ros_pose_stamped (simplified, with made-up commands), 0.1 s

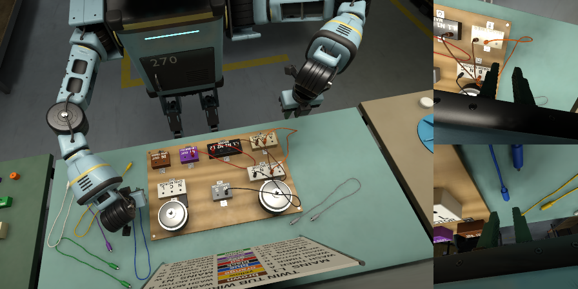R 485 -238 52, -59 -6 -81, 11 -99 0, 23. L 380 340 233, -15 0 -99, 1 100 -1, 23. Base. Camera 816 53 916, -48 4 -88, 16 99 -5
right_pose: {position: {x: 0.4850, y: -0.2376, z: 0.0518}, orientation: {x: 0.949, y: 0.053, z: -0.311, w: 0.015}}
right_gripper: {position: 0.0226}
left_pose: {position: {x: 0.3797, y: 0.3404, z: 0.2335}, orientation: {x: -0.004, y: -0.997, z: 0.003, w: 0.077}}
left_gripper: {position: 0.0227}
base: {forward: 0.0000, left: 0.0000, turn_left: 0.000}

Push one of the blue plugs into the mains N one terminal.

right_pose: {position: {x: 0.4770, y: -0.2411, z: 0.0255}, orientation: {x: 0.937, y: 0.048, z: -0.346, w: 0.016}}
left_pose: {position: {x: 0.3798, y: 0.3404, z: 0.2339}, orientation: {x: -0.004, y: -0.997, z: 0.003, w: 0.076}}
base: {forward: 0.0000, left: 0.0002, turn_left: 0.000}
